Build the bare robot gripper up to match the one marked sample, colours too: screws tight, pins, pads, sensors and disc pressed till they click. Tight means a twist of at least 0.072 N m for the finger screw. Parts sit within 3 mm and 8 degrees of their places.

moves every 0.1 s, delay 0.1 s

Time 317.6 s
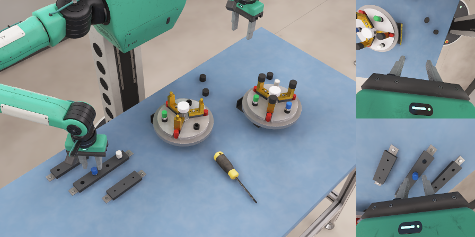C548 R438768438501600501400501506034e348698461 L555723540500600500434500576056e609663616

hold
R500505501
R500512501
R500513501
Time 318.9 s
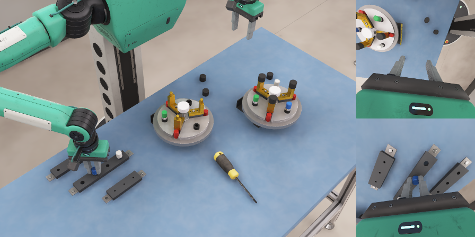C548 R438774438501600501400501506017e349699460 L555723540500600500434500575056e609663616

hold
R500491501
R502483501
R515476500
R530472498
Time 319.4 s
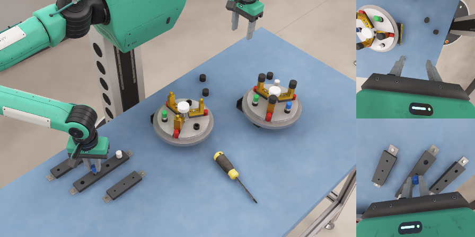C548 R440768437501600501400501507017e350699459 L554722540500600500434500575056e609663616

R546474495e540510466
R558479494e552510461
R564481495
R563484500
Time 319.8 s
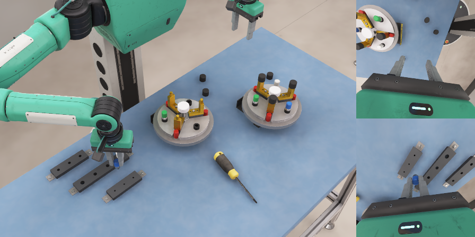C548 R464759434500600501400500506017e371703444 L555723540500600500434500575056e609663616

R561483508
R560481517
R556480527
R551479535
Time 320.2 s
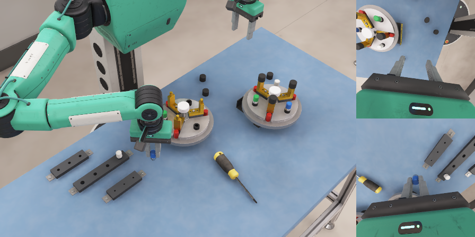C548 R490751441500600501400500506017e397705433 L555723540500600500434500576056e609663616

R544479542e556493491
R539481548500500500500e554491494
R536487548
R533494546
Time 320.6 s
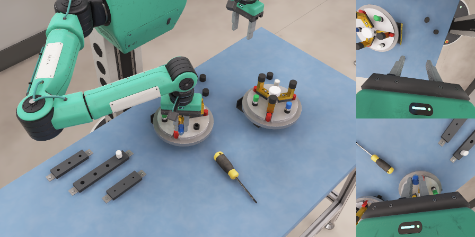C548 R508744460500600500400500506017e421702430 L555723540500600500434500576056e609663616

R525506535
R516515524
R507516513
R501512505
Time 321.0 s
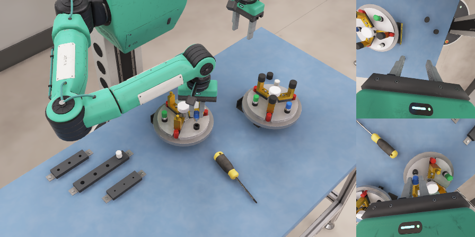C548 R516749471500600500400500506017e433705431 L555723540499600500434500576056e609663616

R499506501
hold
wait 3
R498500500
R498500499
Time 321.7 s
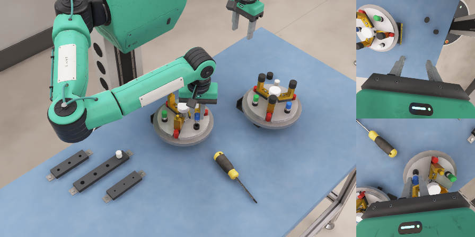C548 R516750472500600501400500506017e433706431 L555723540499600500434500575056e609663616

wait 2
R499499501
hold
R499500501
R499502501
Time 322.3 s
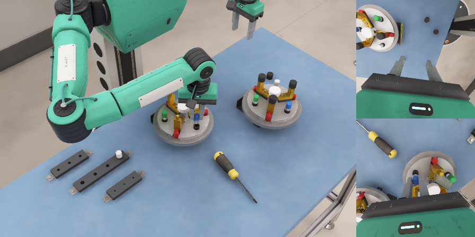C548 R516751471500600501400500506017e432706431 L555723540499600500434500575056e609663616

R499504500
R499504500
R499505500
R499505501
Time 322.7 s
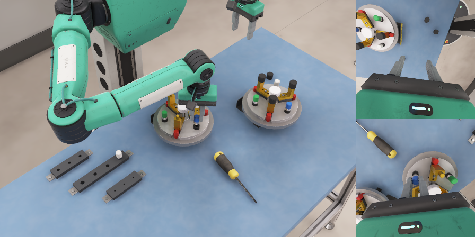C548 R516752471500600501400500506017e432707431 L555723540499600500434500575056e609663616

R499505501
R500504501
R499505501
R499505501
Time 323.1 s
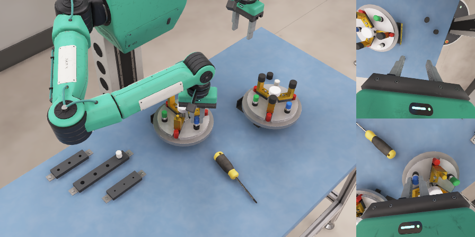C548 R516755471500600501400500506017e432708432 L555723540499600500434500576056e609663616

R499505500
R499504500
R499506500
R499508500
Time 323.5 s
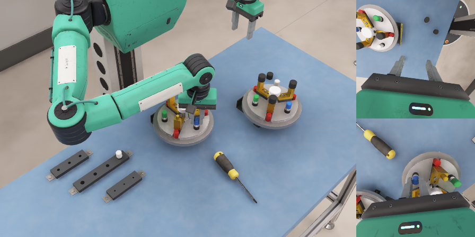C548 R516756471500600500400500506017e432709432 L555722540500600500434500576056e609663616

R499509500
hold
hold
R499504501
R499500501500500500511
